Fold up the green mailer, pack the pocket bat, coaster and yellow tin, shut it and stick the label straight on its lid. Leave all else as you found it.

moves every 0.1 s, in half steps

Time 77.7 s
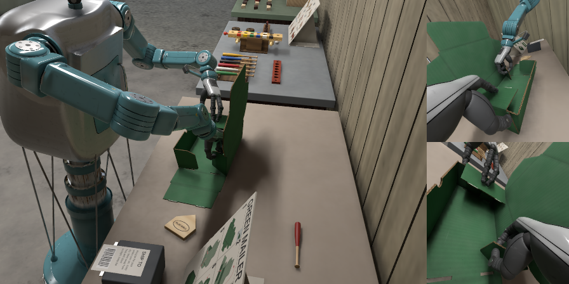C532 R508684518502600498575500566000t518536608i519549608m506545561e459606444 L498675576480591464445520581072t520478622i521396625m508387623e432643642

L500506500t501497500m496506502
Lt501496500m497506502
R500504500
L500510500508498506500
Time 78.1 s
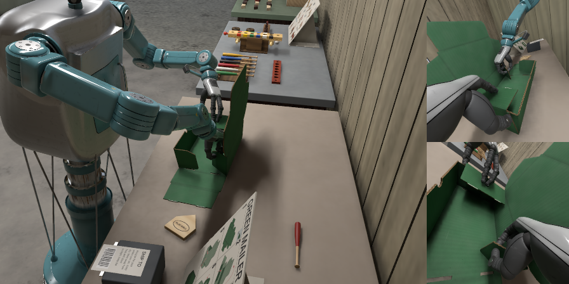C532 R508684518502600498575500566000t518536608i519549608m506545561e459606444 L498675576479592466445518582072t520478623i521396625m508386624e433642642

R497508500502500501500 L498522499530494523500e534492494
R496514502 L497538500555486541500t501498499m496508502e566486487
L496542505555484541500t500498499
R497514503 L495544509541488532500
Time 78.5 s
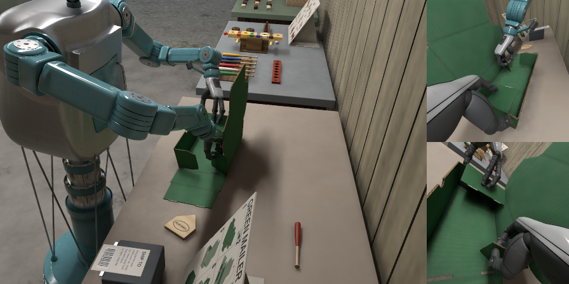C532 R508685518502600498575500566000t518536608i519549608m506546561e459606444 L498674576468593482439494579076t519478622i524395625m518380619e441640641

L494550510531492526500
R506504502 L506504502500500500500
hold
Lt502497499
